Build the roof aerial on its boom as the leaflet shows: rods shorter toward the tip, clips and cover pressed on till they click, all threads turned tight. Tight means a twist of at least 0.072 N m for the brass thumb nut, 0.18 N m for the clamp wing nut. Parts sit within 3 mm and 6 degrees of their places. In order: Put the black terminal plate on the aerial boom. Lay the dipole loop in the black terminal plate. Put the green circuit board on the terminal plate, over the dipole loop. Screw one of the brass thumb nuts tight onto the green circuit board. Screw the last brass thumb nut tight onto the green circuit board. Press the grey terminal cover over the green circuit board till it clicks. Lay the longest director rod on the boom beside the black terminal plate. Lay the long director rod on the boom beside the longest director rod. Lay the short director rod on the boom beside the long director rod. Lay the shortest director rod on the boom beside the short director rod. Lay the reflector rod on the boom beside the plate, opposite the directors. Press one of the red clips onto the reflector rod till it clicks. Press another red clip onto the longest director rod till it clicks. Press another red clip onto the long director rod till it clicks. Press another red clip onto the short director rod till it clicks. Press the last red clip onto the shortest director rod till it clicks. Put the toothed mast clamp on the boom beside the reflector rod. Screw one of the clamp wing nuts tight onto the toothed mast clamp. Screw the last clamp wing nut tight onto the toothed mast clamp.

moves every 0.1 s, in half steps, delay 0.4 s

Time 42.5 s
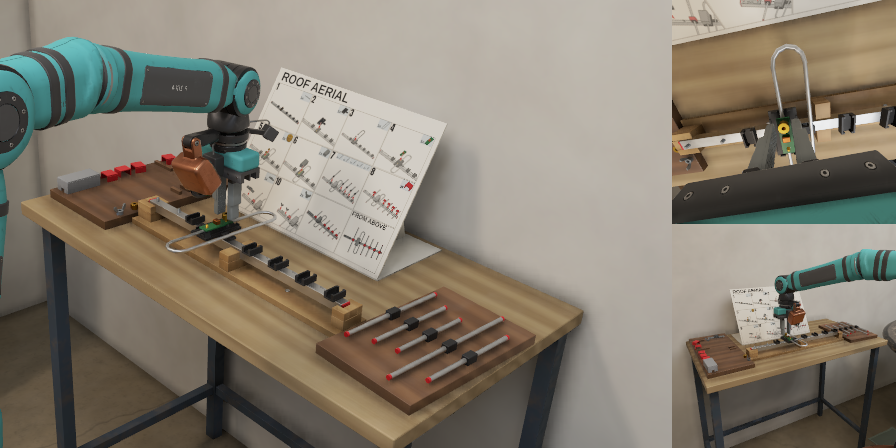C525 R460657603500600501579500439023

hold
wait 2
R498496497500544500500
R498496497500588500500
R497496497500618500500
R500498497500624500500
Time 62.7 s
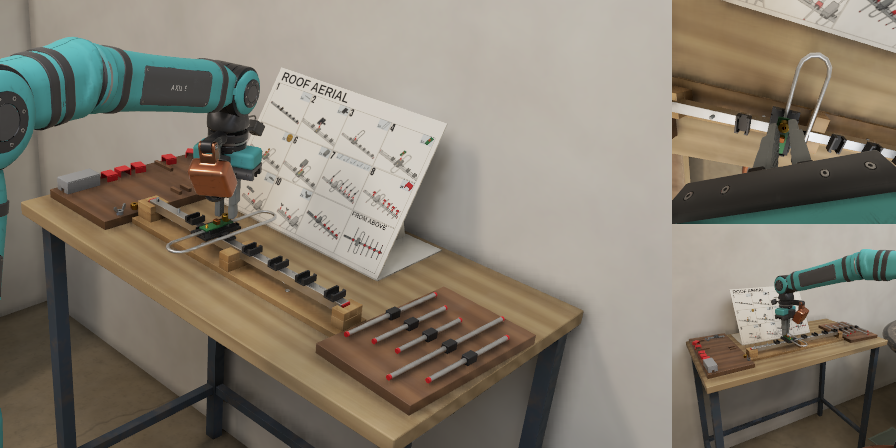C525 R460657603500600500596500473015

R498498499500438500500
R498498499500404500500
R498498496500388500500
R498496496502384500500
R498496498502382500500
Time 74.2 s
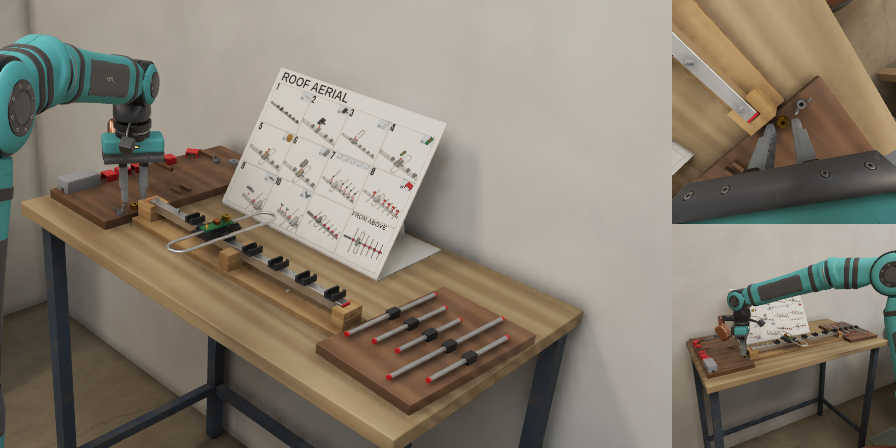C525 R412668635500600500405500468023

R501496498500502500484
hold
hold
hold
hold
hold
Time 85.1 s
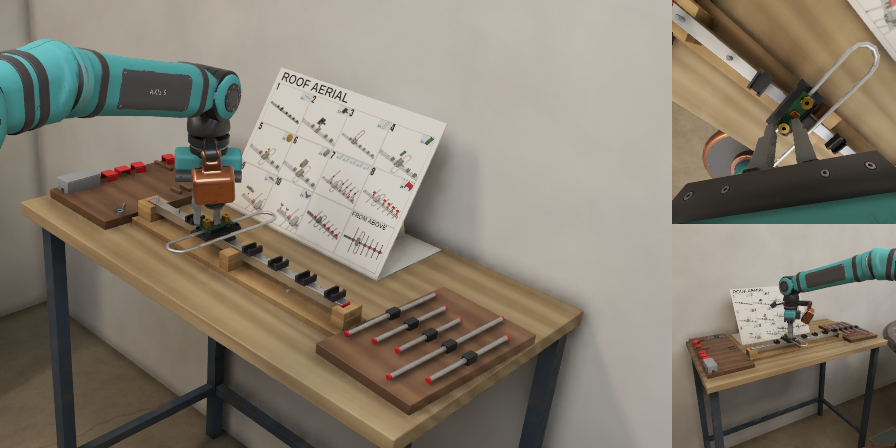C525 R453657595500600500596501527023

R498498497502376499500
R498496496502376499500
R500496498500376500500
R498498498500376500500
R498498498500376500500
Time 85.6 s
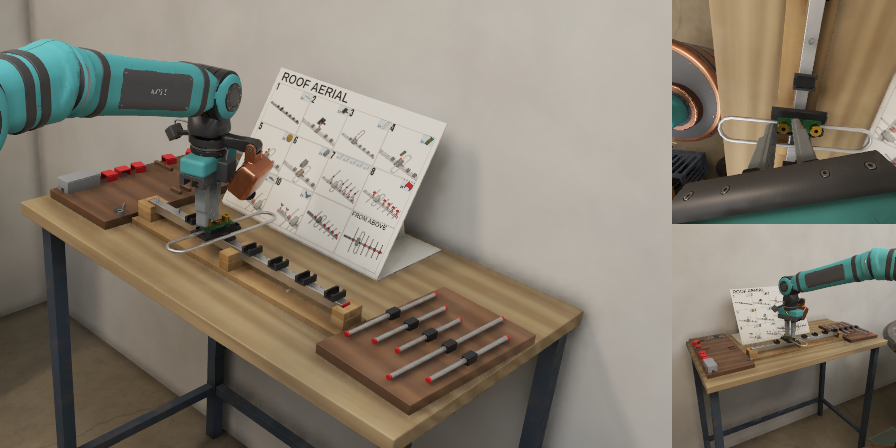C525 R453657595499600500531501595023

R499498497500376500500
R499496497500376500500
R499498499501376501500
R499496498501376502500
R499498498502376499500
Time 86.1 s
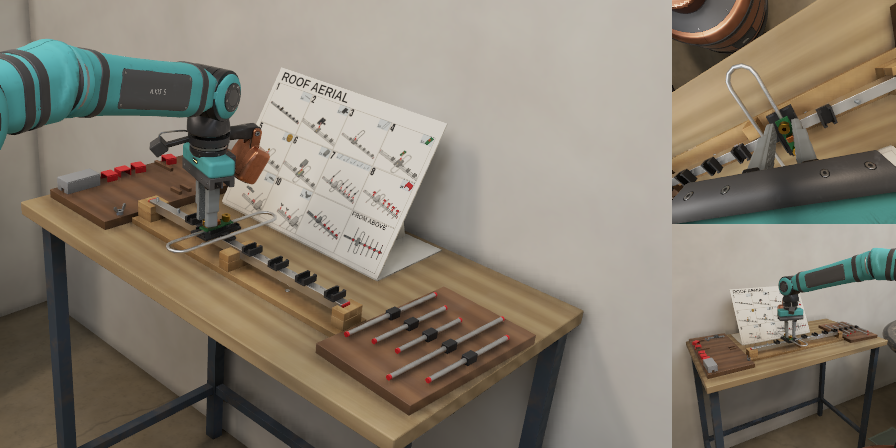C525 R452657595500600499437501578023

R500498498502376500500
R498498498500376500500
R498496498500376500500
R499496497500376500500
R499496497500376500500
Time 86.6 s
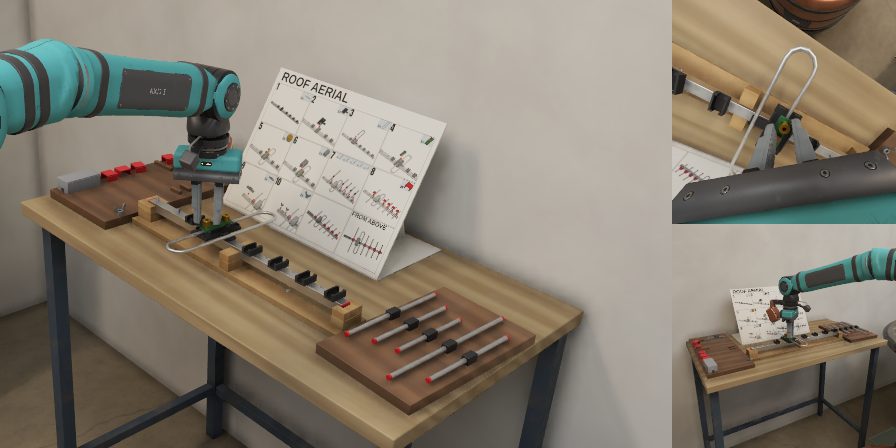C525 R453657595500600500400500491023

R499498499500376500500
R499498498500376500500
R499498498500376500500
R498498498500376500500
R498498498500376500500
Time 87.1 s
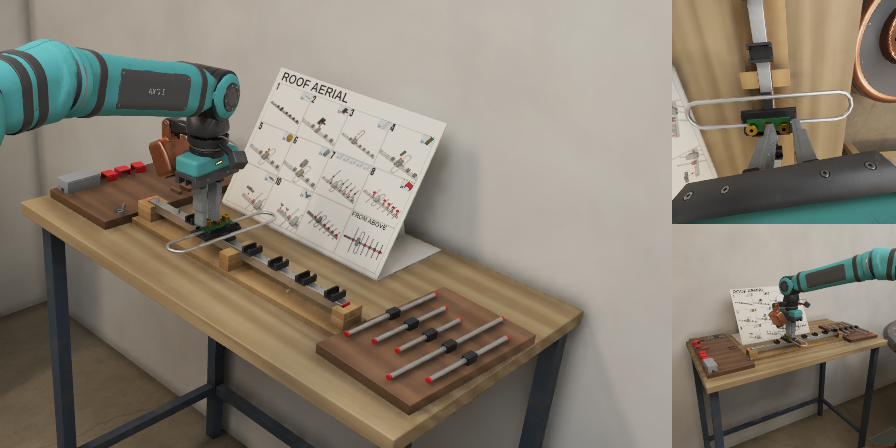C525 R453657595501600500453500412023

R498498498500376500500
R499496497500382500500
R498496499498418499500
hold
hold
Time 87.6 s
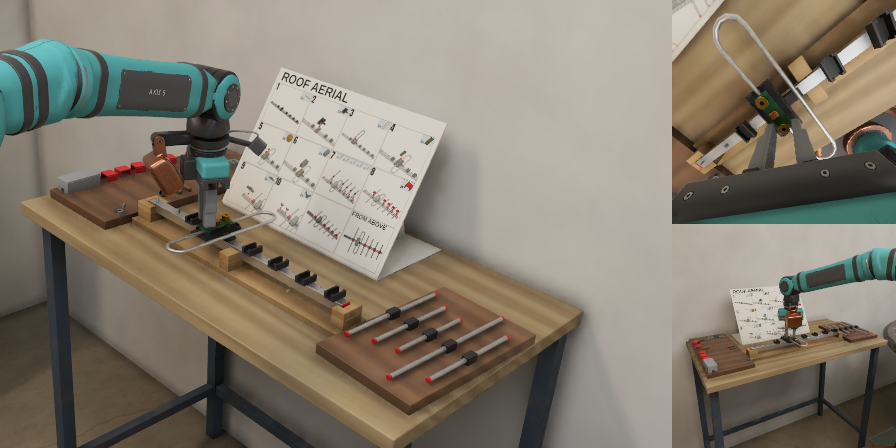C525 R453657595500600501547501412023

R498498497500500500484
hold
hold
hold
hold
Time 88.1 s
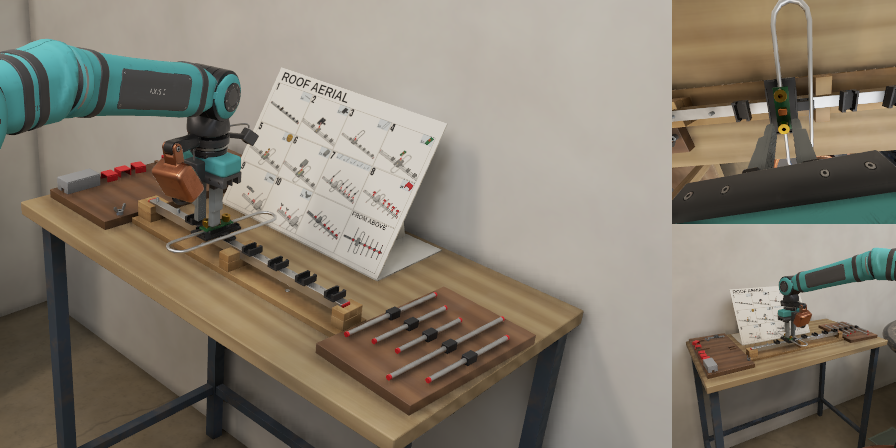C525 R453657595500600500582500442023

hold
R499498498500544500500
R499498498500588500500
R499498498500618500500
R500498497501622498500
R499498497501624498500
R499498497500624500500
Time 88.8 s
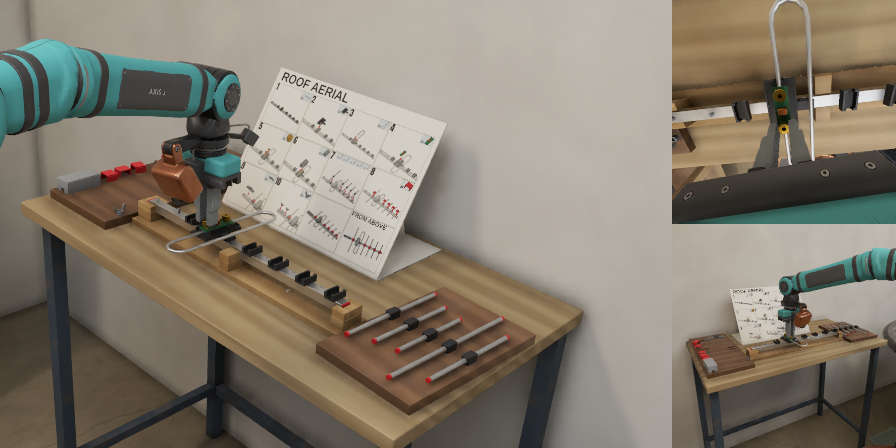C525 R452657595500600500577500437015

R498496498500624500500
R500496498500624500500
R499498498502624499500
R499498498502624499500
R498498497502624499500
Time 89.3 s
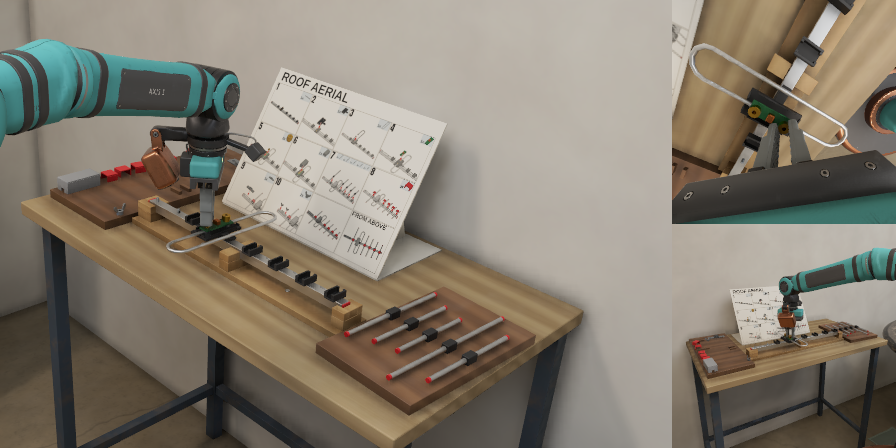C525 R453657595500600500493500400015

R498496499500624500500
R499496497500624500500
R499496497500624500500
R498496498500624498500
R498496498500624498500
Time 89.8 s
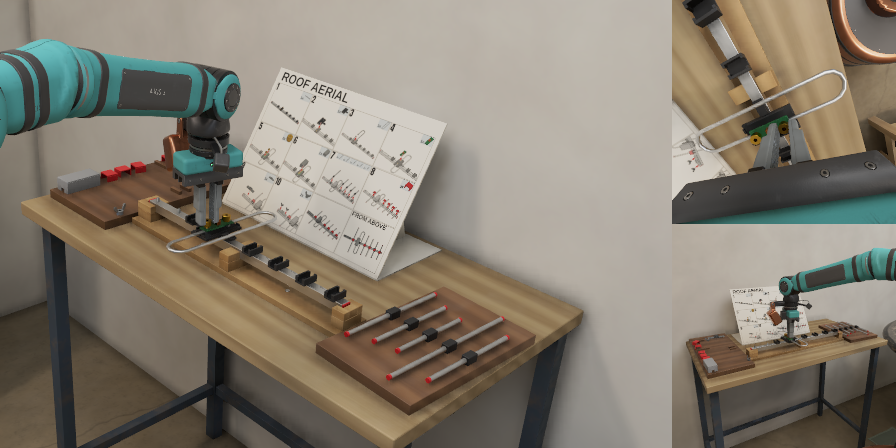C525 R453657595500600500413500451015

R498496499499624498500
R498496496500624500500
R498496497500624500500
R498496496500624500500
R498496499500624500500
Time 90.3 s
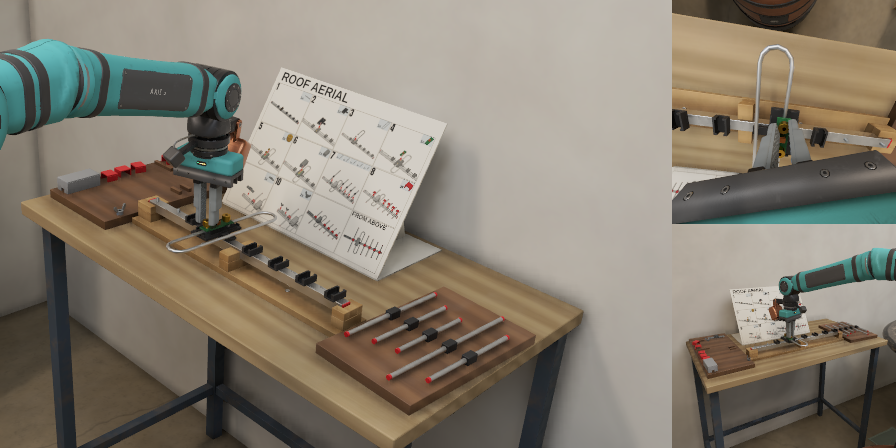C525 R453657595500600500411500546015

R499496497498624499500
R498496498498624500500
R498496498500624500500
R498496499500624500500
R499496498500624500500
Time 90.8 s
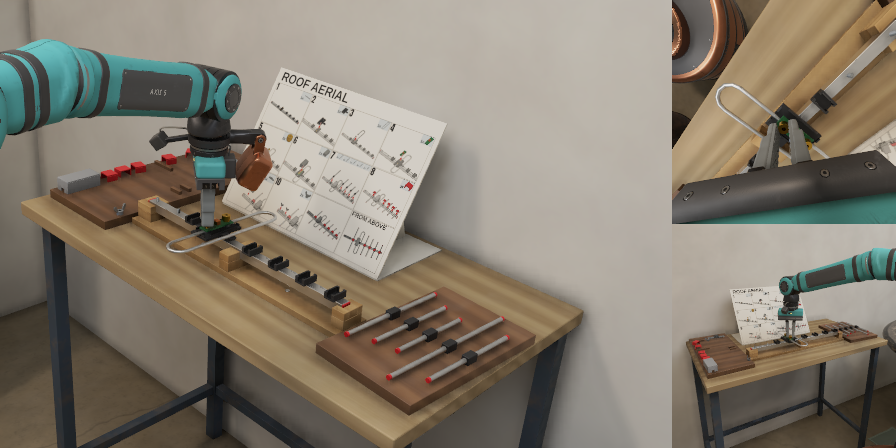C525 R453657595499600500489500599015

R499496498500624500500
R498496499500626500500
R498496499500626500500
R499496497500618500500
R498496498500580500500
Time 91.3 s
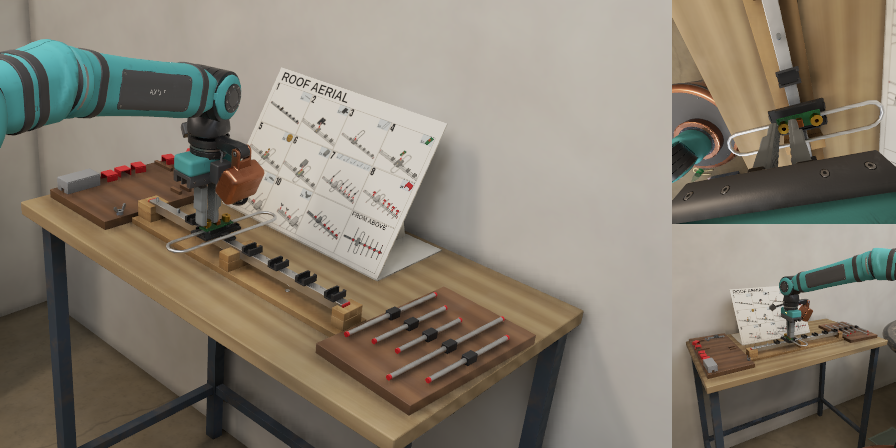C525 R453657595500600500577500564015

R498496498500538500500
R500496498
hold
hold
R498496499500500500510
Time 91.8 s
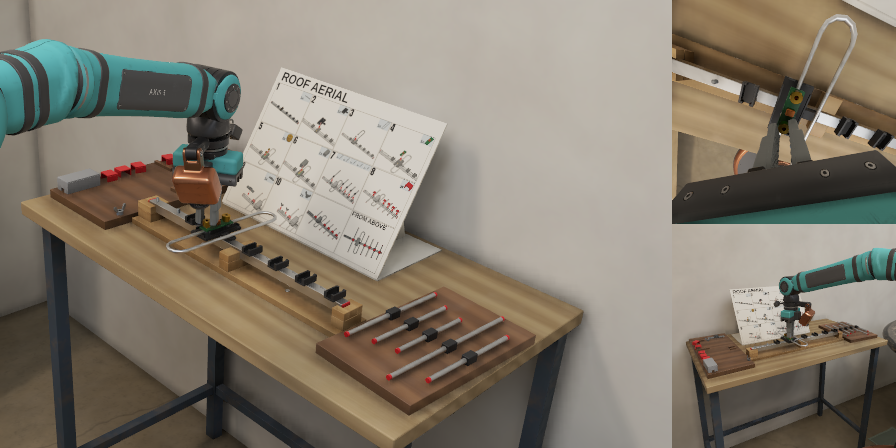C525 R452657595500600500598500479015

R498496499500500500508
hold
hold
R499498496500476500500
R499498496500434500500
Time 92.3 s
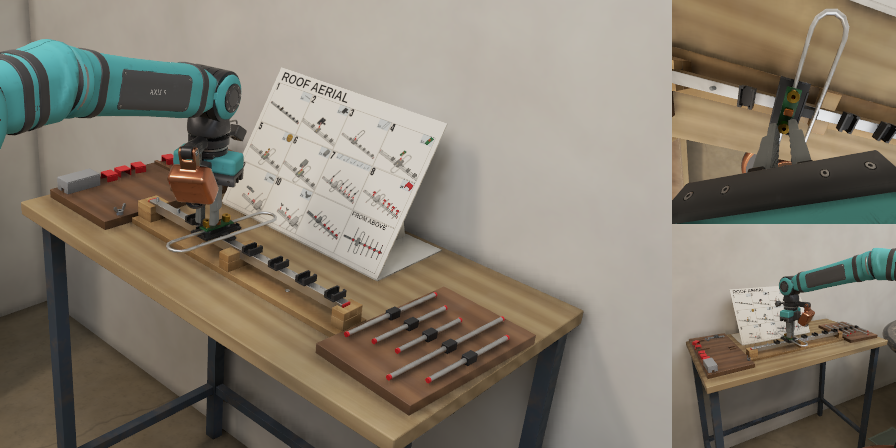C525 R453657595500600500597500475023

R500498498500398500500
R498498498500380500500
R498498498502376500500
R499496498502376501500
R499496497501376498500
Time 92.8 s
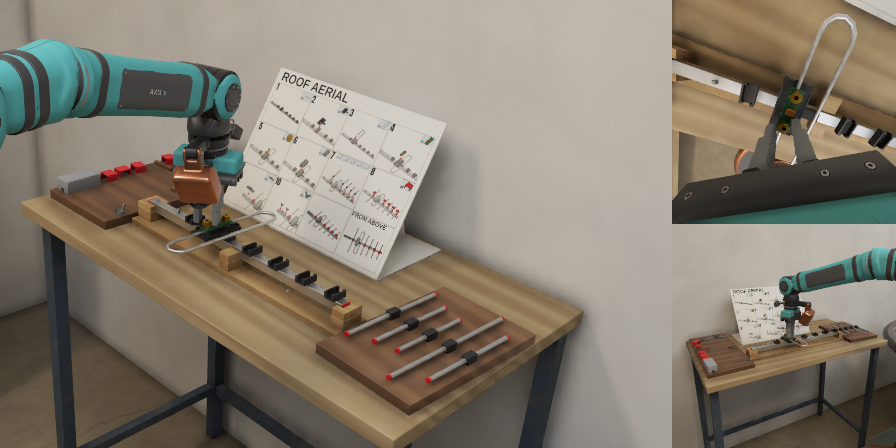C525 R453657595499600500600501490023

R498496499501376498500
R497498497502376499500
R498498497500376500500
R499498496500376500500
R500496498500376500500
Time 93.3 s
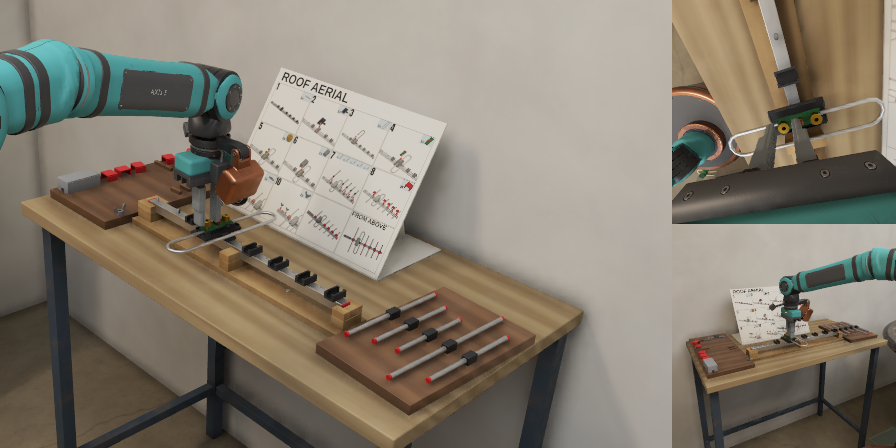C525 R453657595499600500565501576023

R498496498500376500500
R499496498502376501500
R498498499502376501500
R500498497500376500500
R499498498500376500500
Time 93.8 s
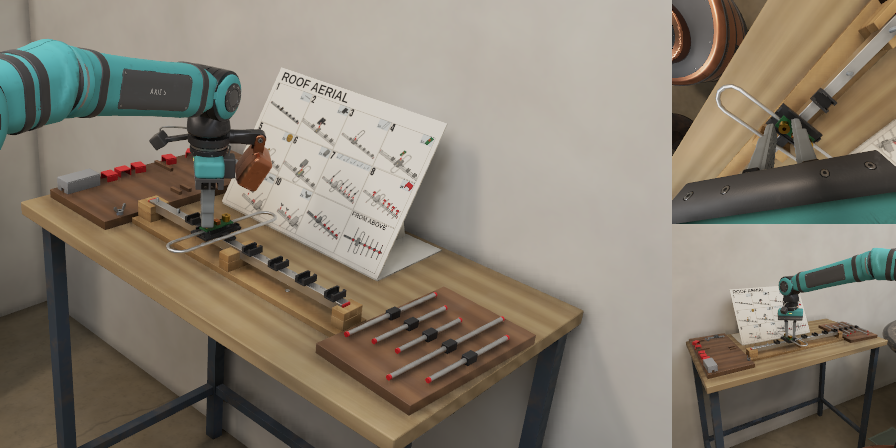C525 R453657595500600499472501596023

R499498498500376500500
R499496498500376500500
R500496498502376500500
R498496498502376500500
R499498498500376500500
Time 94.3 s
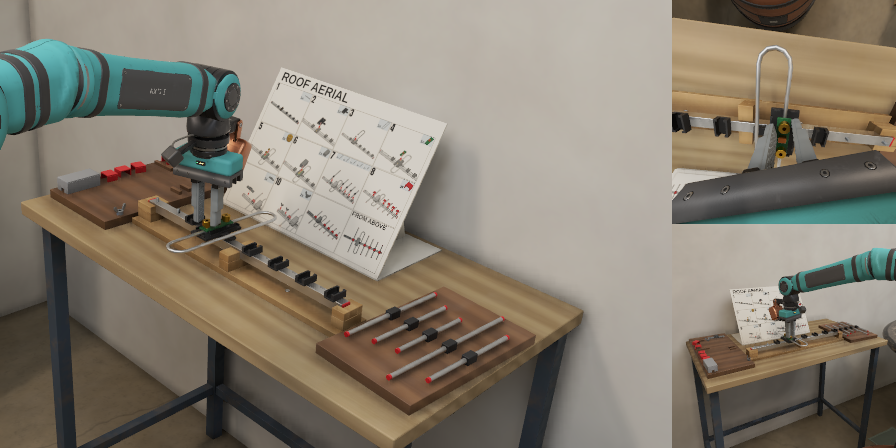C525 R453657595500600499405500530023

R498498499500376500500
R498498499500376500500
R499498498500376500500
R498498496500376500500
R499498498498376501500
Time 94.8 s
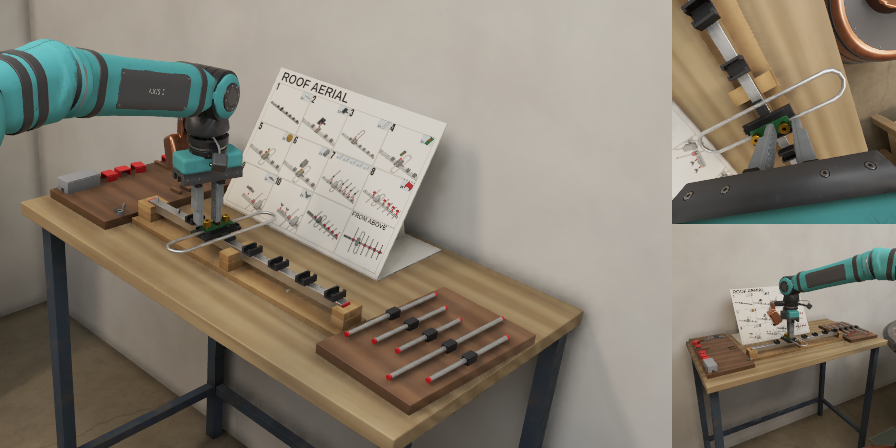C525 R453657595501600500422501437023

R498496498498376500500
R498496500500376500500
R499496498500376500500
R499498497500398500500
R498498499500440500500
